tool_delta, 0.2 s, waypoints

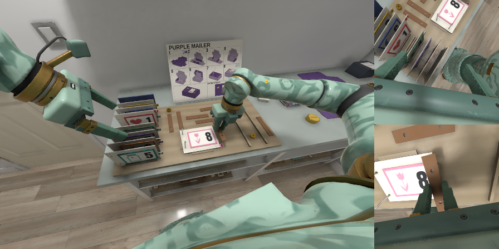R 138 425 323, -11 99 -3, 96 11 25, 21. L -183 238 210, 40 88 24, 51 0 -86, 110. Base. Head -21 51. Camera 505, 0 78 63, 100 0 0

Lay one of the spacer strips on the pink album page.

R501442489501500504479 L500500500 B500500500
